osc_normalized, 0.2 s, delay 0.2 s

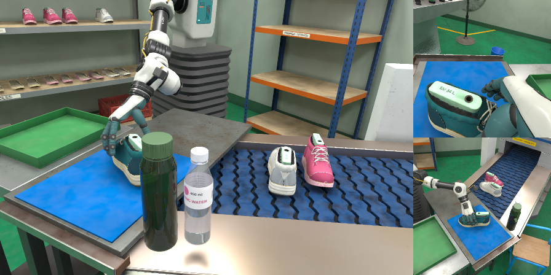R 589 -647 73, 42 -6 -90, -12 -99 1, 92, tips 15 -7 124, 21 100 125, 4 101 126, -13 100 122, -28 100 105. Camera 1268 -963 442, -69 59 -42, 64 77 3

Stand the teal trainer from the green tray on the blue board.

[-0.091, 0.042, 0.237, 0.000, 0.000, 0.000, -1.00, 0.000, 0.000, 0.000, 0.000, 0.006, -0.002, 0.000, 0.000, 0.000, 0.000, 0.007, -0.001, 0.000, 0.000, 0.000]
